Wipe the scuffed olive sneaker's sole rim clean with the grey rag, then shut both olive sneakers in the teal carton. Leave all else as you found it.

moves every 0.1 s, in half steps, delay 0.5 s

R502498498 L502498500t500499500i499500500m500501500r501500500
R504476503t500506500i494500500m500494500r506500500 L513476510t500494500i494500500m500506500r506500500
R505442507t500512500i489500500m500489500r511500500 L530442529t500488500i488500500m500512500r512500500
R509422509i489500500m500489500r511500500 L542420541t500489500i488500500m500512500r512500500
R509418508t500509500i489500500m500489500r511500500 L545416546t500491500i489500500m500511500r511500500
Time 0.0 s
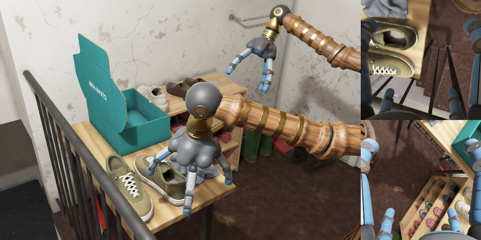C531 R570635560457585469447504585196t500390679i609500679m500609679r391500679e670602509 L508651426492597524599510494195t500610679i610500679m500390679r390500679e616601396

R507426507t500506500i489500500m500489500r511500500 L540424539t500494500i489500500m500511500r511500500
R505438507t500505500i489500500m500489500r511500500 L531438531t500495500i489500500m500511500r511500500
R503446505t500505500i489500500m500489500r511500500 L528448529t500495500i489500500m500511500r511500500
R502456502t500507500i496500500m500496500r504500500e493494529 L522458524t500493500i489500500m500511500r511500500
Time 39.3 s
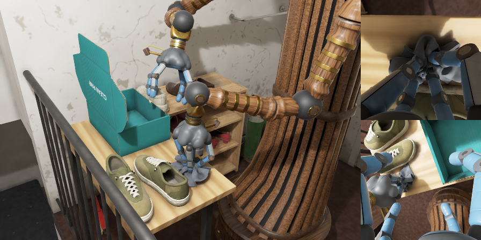C531 R489639528479588458555546570145t500418679i582500679m500582679r418500679e500591660 L510687485493600498598507482021t500533673i514511685m499492683r485511685e615637508

L552444478495500521500
L568424468493500529500
L570422467493500529500
L568436468500498528500
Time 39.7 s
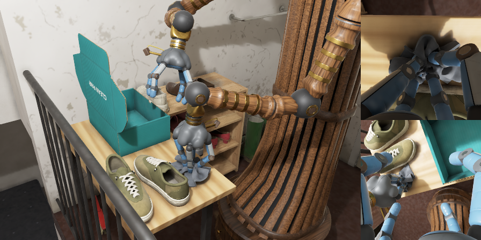C531 R489639528479588458555546570145t500418679i582500679m500582679r418500679e500591660 L510687485493600498598507482021t500533673i514511685m499492683r485511685e615637512

L562452469508494526500
L556468468517490523500t500488495
R501500494 L549480471525488520500
R505506466508492499500e484512451 L549486471527488519500
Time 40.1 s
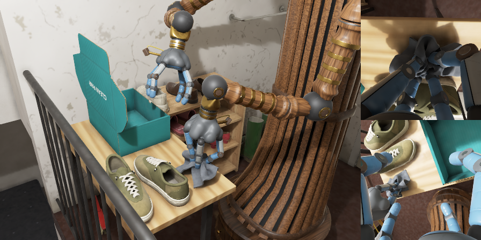C531 R489639528479588458555546570145t500418679i582500679m500582679r418500679e500591660 L520675480477597494596521482021t500532673i514511685m499492683r485511685e635640509

R509514435517484497500e459506402 L549490473527488521500
R507520416521482495500e443486377 L549494471527488521500
R508520412523480496500e444472371 L551496472527490519500e560490504
R508520410523480496500 L553494472529488519500
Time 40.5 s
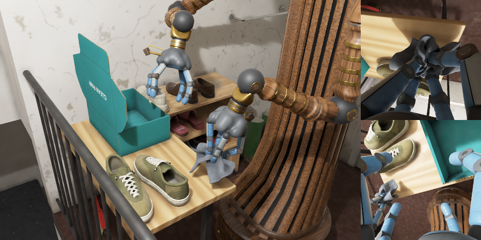C531 R489639528479588458555546570145t500418679i582500679m500582679r418500679e501591661 L531667475462593497592537488020t500532673i514511685m500492683r485510685e649641507

R508520410521480495500 L553494472529488521500
R508520410521480495500 L553496472529488521500
R508520410521480495500 L553498474529488521500
R508522410521478497500 L553502474529486521500
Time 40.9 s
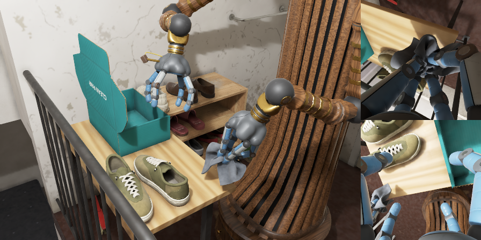C531 R490643514486593467547535581145t500418679i582500679m500582679r418500679e490589636 L542664469448585513586551507020t500531673i514511685m501492683r486509685e666639507

R508522410521478497500 L550506476529486521500
R506526412519480497500 L550512476527488521500
R501530415512482498500 L550514476526490525500
R495538420506484499500 L553522474524496528500
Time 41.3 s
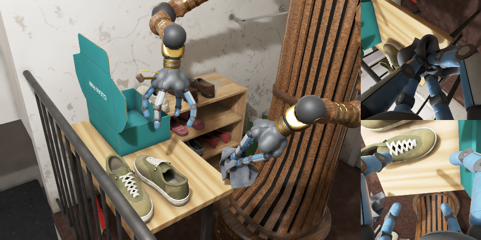C531 R491648495495598483535518592145t500418679i582500679m500582679r418500679e483581606 L552663463436573525577558527020t500531673i515512685m502492683r487508685e677636511

R490544425500486502500 L555532474517500531500r556493459
R490534448497490504500 L553540474515502533500
R495514481 L553548474515504535500
R496502499 L550552476515504535500
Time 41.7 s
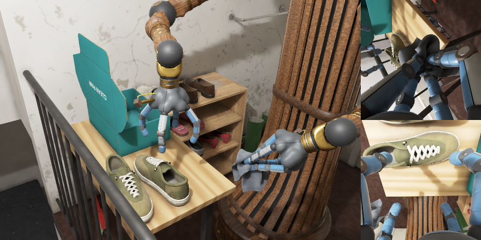C531 R493653477500600497521503598145t500418679i582500679m500582679r418500679e485576583 L561664458425559531566561545020t500531672i515512685m503492683r487507685e682634515

L550552478513504534500
R499498504498500500500 L544548479511504530500
L537542482510504524500e434516455
L531536485509504522500
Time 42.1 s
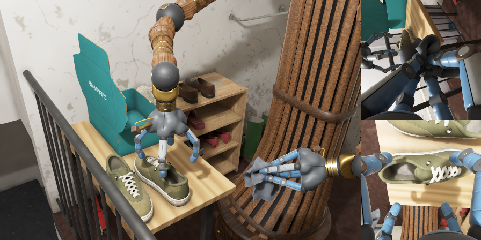C531 R491661461500600502511498599145t500418679i582500679m500582679r418500679e493575563 L574671451413533538549566556019t500531672i515513685m503492683r487507684e680635517

L521526493507504517500
hold
L499500506
hold
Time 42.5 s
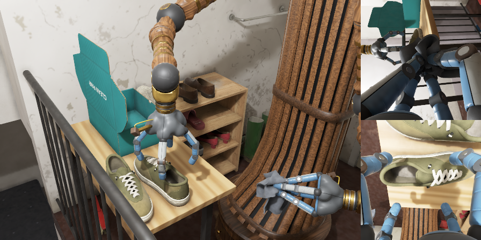C531 R491662461500600500511500599145t500418679i582500679m500582679r418500679e493575564 L583680445409509541535571562019t500530672i515513685m503492683r488507684e671638512

R501498504 L501498504
hold
hold
R499500504
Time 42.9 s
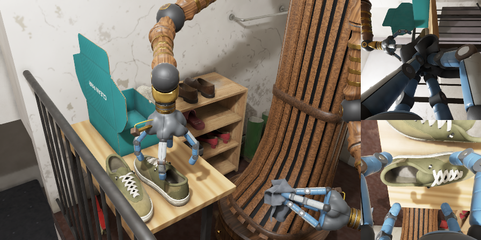C531 R491662461500600500511500599145t500418679i582500679m500582679r418500679e493575564 L588685443409496542527571565019t500530672i515513685m503492683r488507684e659640505

hold
R499498504 L501498504500500502500
hold
hold
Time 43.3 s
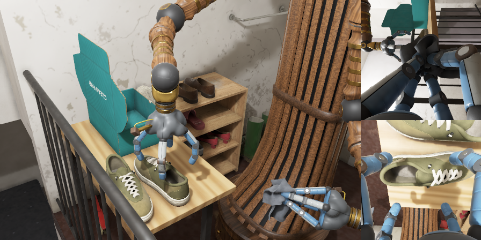C531 R491662461500600500511500599145t500418679i582500679m500582679r418500679e493575564 L588686443410497543528571565019t500530672i515513685m503492683r488507684e659640505

L499496504
hold
hold
hold
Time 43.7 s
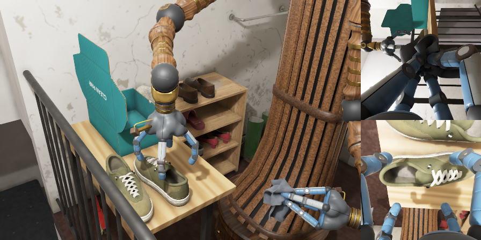C531 R490662461500600500511500599145t500418679i582500679m500582679r418500679e493575565 L588686443410496543528571565019t500530672i515513685m503492683r488507684e659640505

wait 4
R501520504500502500500t500503500i497500500m500497500r503500500
R499540504t500505500i494500500m500494500r506500500
R499542504500502500500
R501532504i494500500m500494500r506500500
R501528504i495500500m500495500r505500500
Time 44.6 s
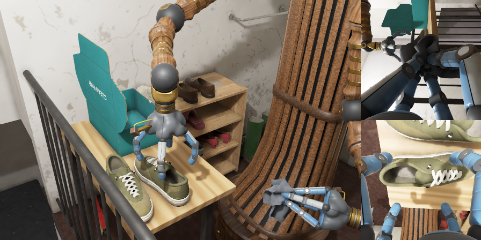C531 R490662461500600500511500599145t500418679i582500679m500582679r418500679e493575565 L588686443410496543528571565019t500530672i515513685m503492683r488507684e659640505

R501530504t500501500i495500500m500495500r505500500
R499532504t500502500i495500500m500495500r505500500e511508492
R500530502t500504500i495500500m500495500r505500500e511506492
R500516502t500505500i495500500m500495500r505500500e507504493
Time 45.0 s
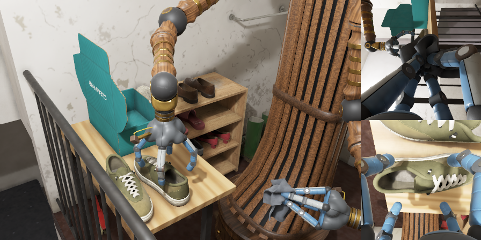C531 R490669461500600501512499599135t500422679i577500679m500577679r423500679e495578564 L588686443410496543528571565019t500530672i515513685m503492683r488507684e659640505

R504504503t500505500i495500500m500495500r505500500
Rt500505500i495500500m500495500r505500500
Rt500505500i495500500m500495500r505500500
Rt500505500i500500501m500500501r505500500
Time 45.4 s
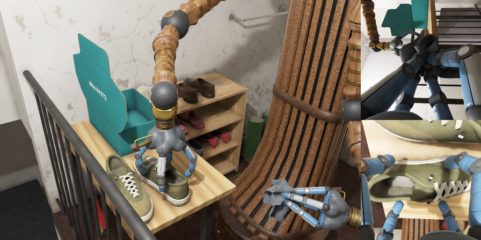C531 R490677462500600501512499599127t500424679i571500679m500571679r429500679e498581562 L588686443410496543528571565019t500530672i515513685m503492683r488507684e659640505

Rt500505500i501500500m500501500r505500500
Rt500505500r505500500
Rt500505500r505500500
Rt500505500r500500501
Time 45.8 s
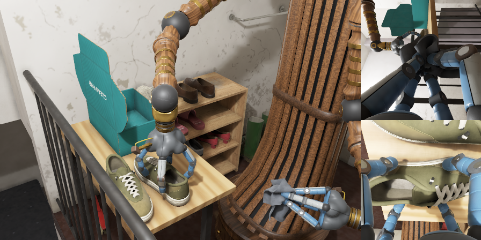C531 R490678462500600500512500599117t500431679i567500679m500567679r435500679e498581562 L588686443410496543528571565019t500530672i515513685m503492683r488507684e659640505

Rt500505500r499500500
Rt500501500i499500500m500499500r501500500
Rt500507498i488500498m500488498r513500497
Rt500515496i477500496m500476496r524500494
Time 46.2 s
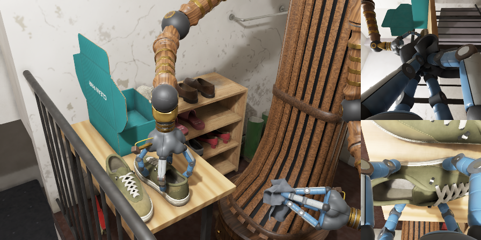C531 R490678462500600500512500599113t500436679i568500679m500568679r439500679e498581562 L588686443410496543528571565019t500530672i515513685m503492683r488507684e659640505

Rt500521494i470500493m500470493r531500491
Ri474501494m501473494
Ri477503495r527499492
Rt500515496i482505496m503480496r525496492
Rm503483496r523495493
hold
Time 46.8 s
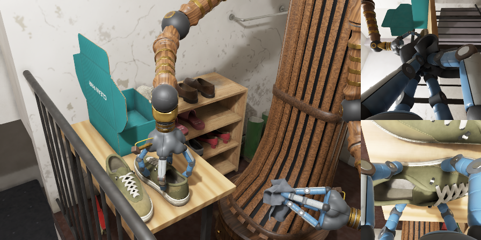C531 R490678461500600500512500599104t500441678i563499678m499564678r442501678e498581562 L588686443410496543528571565019t500530672i515513685m503492683r488507684e659640505

Ri482502495r520496493
hold
Ri485501496m501487497r518497494
Rt500510497
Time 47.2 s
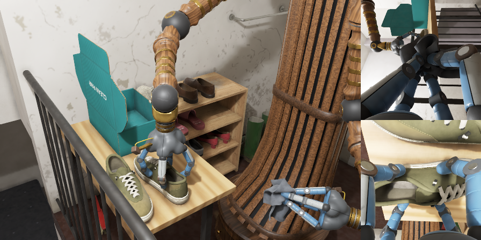C531 R490678461500600501512499599088t500447677i555498677m498555677r449502677e498581562 L588686443410496543528571565019t500530672i515513685m503492683r488507684e659640505

Rm500489497
Ri488500497
hold
hold
R499496504m500492498r515497495
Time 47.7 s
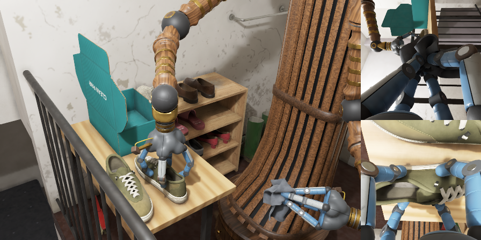C531 R490678462500600500512500599079t500451677i550500676m500549676r454499676e498581562 L588686443410496543528571565019t500530672i515513685m503492683r488507684e659640505

hold
Ri489499497
R502496502i490499497
hold
R518496503500498500500r515496494
R548496504500494500500
R570496503500492500500r514495495
R576498504500492500500m500495499
R576498504500492500500r514494495
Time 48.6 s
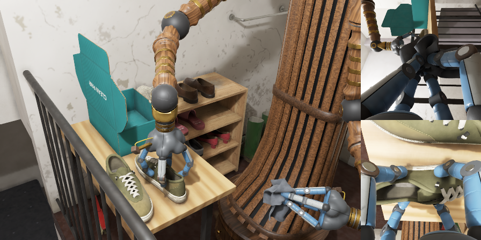C531 R490678462500600500512500599077t500452676i548498676m499548676r455499676e498581563 L588686443410496543528571565019t500530672i515513685m503492683r488507684e659640505

R576498504500492500500
R576496504500490498500e509504491
R574496504500490498500e510502489
R572498504500492500500r514493495e512504488
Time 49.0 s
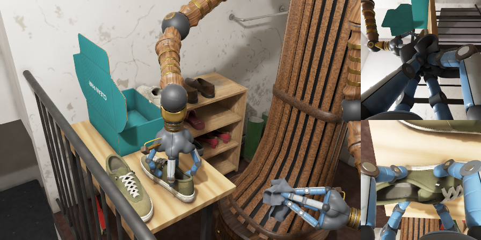C531 R501678462500600500508500600075t500452676i548498676m499547676r455500676e499583563 L588686443410496543528571565019t500530672i515513685m503492683r488507684e659640505

R574498504500492500500t500509497
R576496504500492498500m501496499
R576498506500492498500
R558498505500494500500i492501498m501497499r514493494
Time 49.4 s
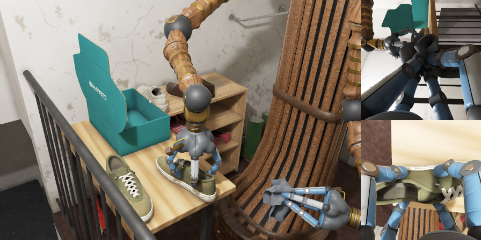C531 R517678462500600500501500600075t500452676i548497676m499546676r456499676e501585562 L588686443410496543528571565019t500530672i515513685m503492683r488507684e659640505

R528496504r514492494
R506496503
hold
hold
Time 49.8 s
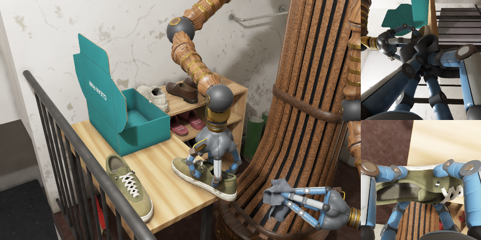C531 R531678462500600500495500600075t500452676i548497676m499546676r456499676e503586560 L588686443410496543528571565019t500530672i515513685m503492683r487507684e659640505

hold
R500498502500494500500i493501498 L480504501498498510500
R502498502500490500500 L456512499497498520500
R502496502498492500500 L451510504499498520500
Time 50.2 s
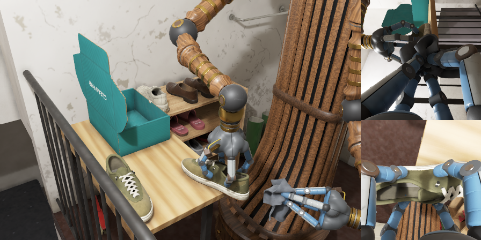C531 R539678462499600500492500600075t500452676i548497676m499546676r456499676e505587558 L588686443410496543528571565019t500530672i515513685m503492683r487507684e659640505

L466504509500500512500
R501496504500498500500 L487500508499500506500
R504496503500496500500 L493498507497500504500e495500495
Rt499510497i494499498m502498500r515493494 L493496503497500504500e499500496
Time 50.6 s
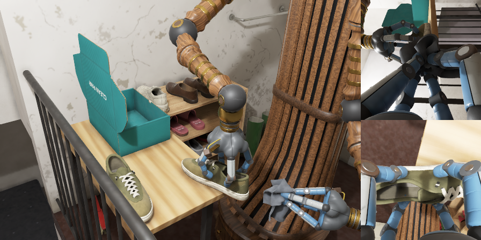C531 R539678462499600500489500599075t500452676i547498676m498546676r456498676e505587558 L586687442409493542524573564019t500530672i515513685m503492683r487507684e650640503

L494498501e495498493
L489500502499500506500
R499498504500498500500 L489500502
L490500500499500506500
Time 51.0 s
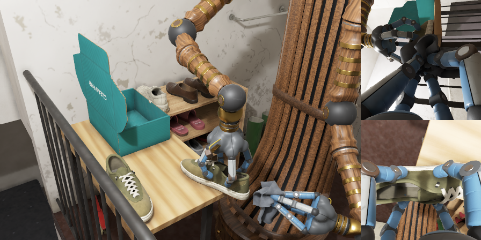C531 R539678462500600500487500599074t500452676i547498676m498546676r456498676e504587558 L579688443410486541518574565019t500530672i515513685m503492683r487507684e643640501

R502498502500498500500t499510496i496501499r515492493 L491500503
L493500503497500504500
R502496502498498500500 L493500503497498504500e499498492
L493498503499498506500e500498490
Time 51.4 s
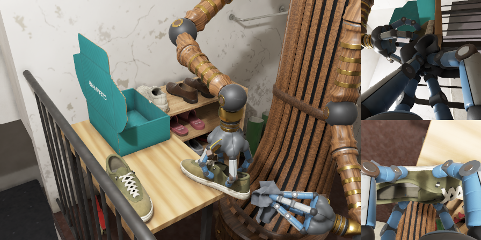C531 R539678462500600500485500599074t500452676i546497675m499546676r456498676e504587558 L578688443410484541516575564019t500530672i515513685m503492683r487507684e642640500

R501498504500498500500 L493500503
R502498502500498500500 L492500501499500504500
R500498502498498500500 L492500501499500504500
R500498502498498500500t499510496i497500499m501498499r516491493 L491500503499500506500
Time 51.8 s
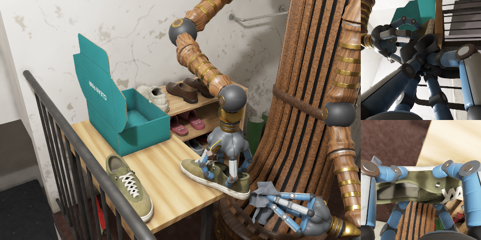C531 R539678462500600501484499599074t500453676i546497675m499546676r456498676e505587558 L576689443411482541514576564019t500530672i515513685m502492683r487508685e641640498

L485498506
R502496502500498500500 L476496508497500504500
R502496502500500500500 L474496510497498504500
R500496500498504500500 L480494509499496504500
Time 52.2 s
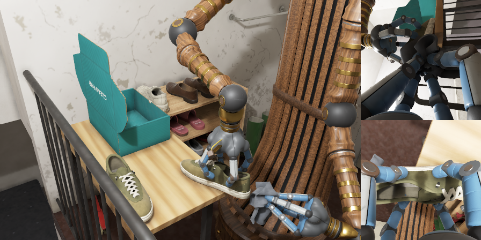C531 R539678462500600501483499599074t500453676i546497675m499546676r456498676e504587558 L574689442411480540511576564019t500530672i515512685m502492683r487508685e640640497

R500498502498506500500 L489494506500496502500
hold
hold
hold
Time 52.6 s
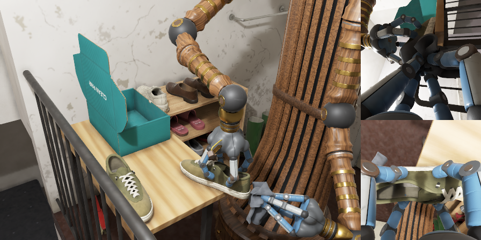C531 R539678462500600501482499598074t500453676i545497675m499546676r456498675e505587558 L570689443411478540509577563019t500530672i515512685m502492683r487508685e639640497

Rt499510497i498500500m500499500
hold
hold
hold
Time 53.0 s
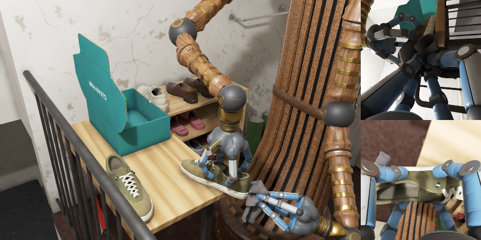C531 R539678462500600500485500599074t500453676i546497675m499546675r457498675e505587558 L568689444411478539508577563019t500530672i515512685m502492683r487508685e640640498

hold
hold
hold
hold
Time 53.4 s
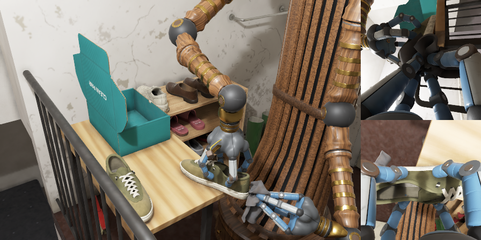C531 R539678462500600500485500599074t500453676i546497676m499546676r457498675e505587558 L568689444410478539508577563019t500530672i515512685m502492683r487508685e640640498

R503498496500512500500 L492496501500496502500
R501498492500524500500 L484496497500492502500
R501498492498532500500t499511496i497502499m501492497r515492494 L483498493500492502500
R503496492498536500500 L483498489500494502500
R504496490498538500500t499510496i495504498r514488494 L483498489
R506498491498538500500t499508497i493503498m503501500r512486494 L483498489500498500500
R507496493498538500500 L483498491
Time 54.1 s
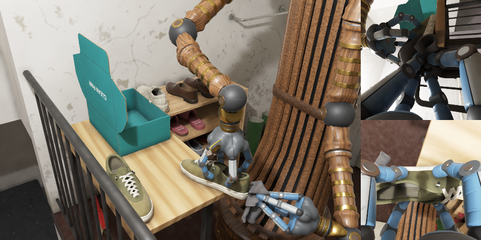C531 R539678461500600501491499600073t500454676i547496676m499546676r457500675e506588557 L567689443410477537507577563019t500530672i515512685m502492683r487508685e641640499

R507496493498538500500t499507498i493503499r512486495e509504491 L483496493
R507496493498538498500 L480496497500500502500
R509496493498538498500 L478498500
R509496493498538500500t499507498i493504499m501499500 L477498504
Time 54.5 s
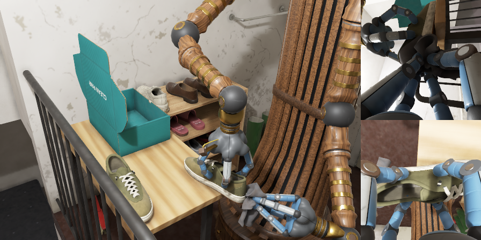C531 R539678459499600500517500599068t500455675i548496676m500542674r459502675e508590557 L564689440409477533504577564019t500530672i515512685m502492683r487508685e639640497

R511496496498538500500 L476496508
R509496495498536500500 L476496512
R509496497498534498500t499507497i493505498m501498499r512486494 L479496515
R509498497498520498500 L486496514500500502500
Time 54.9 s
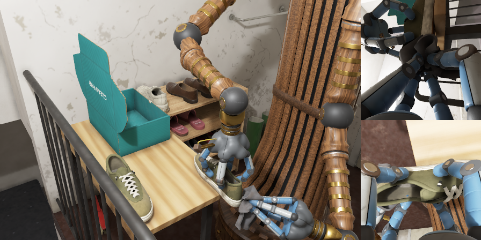C531 R539678458500600501541500591069t500455676i548497676m501543674r459502675e509591556 L561689437408477533504577564019t500530672i515512685m502492683r487507685e637639495

hold
Rt499507498i495505499m503498499r512488494 L493496507
R506498501498498498500
R506498501t499506498m503498499
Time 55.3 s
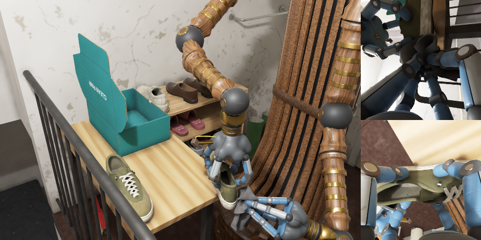C531 R540678457499600501567500574070t500454676i548497676m500543674r459501676e512594556 L557689438408477532504577564019t500530672i515512685m502492683r487508685e636639495

Rt499508497
Rt499508497
Rt499508498
Rt499507498m504497499
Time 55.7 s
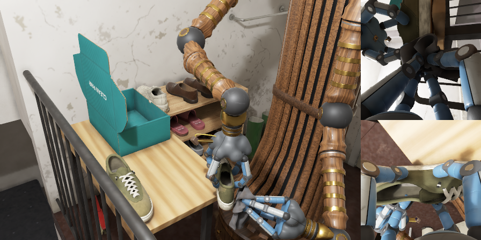C531 R540678457499600501572500569070t500453676i547498676m498543674r458499676e512594556 L556689438408477532503577564019t500530672i515512685m502492683r487508685e637639496

hold
hold
hold
hold
hold
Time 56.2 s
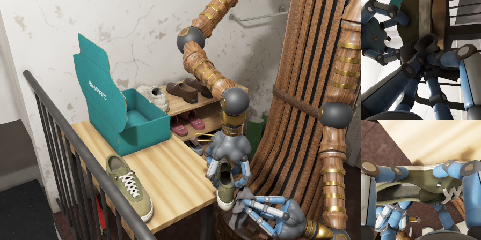C531 R540678457499600500572500569070t500453676i547498676m498543674r458499676e512594556 L556689439408477532503577564019t500530672i515512685m502492683r487508685e637639496

R506500501500514498500 L488494514
R506500503500530498500 L482494525
R504498503498534498500 L483496540
R502498502498532498500t500517496i480503494m501486496r521501492 L487498553
R502498502498526498500 L498498564
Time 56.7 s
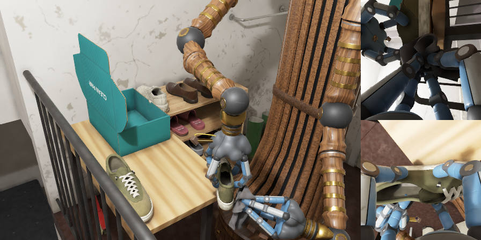C531 R540678457499600500572500569070t500453676i547498676m498542674r458499676e512594556 L556689439408477532504577564019t500530672i515513685m502492683r487508685e637639496

R504496501498520498500 L510498575
R506496499498516498500t500516495i476505493m501486496r522495492 L516498578
R504496499496516497500 L522498578
R500498500496522497500 L527498573
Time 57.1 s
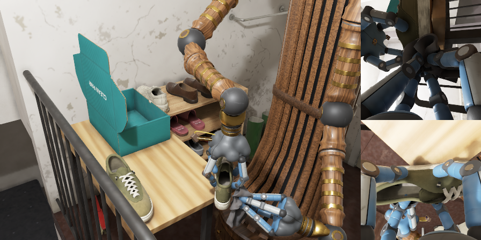C531 R539678457499600500585500552070t500453676i547497676m499542674r458499676e514597558 L553689443408478532503577564019t500530672i515512685m502492683r487507685e641640501

R497498504496528499500t500516495i473506492m500486496r522492491e501506508 L528500567
R495498507496534499500 L530500553
R493498507496536497500 L528500537e518496525
R495500503498524498500 L517500521
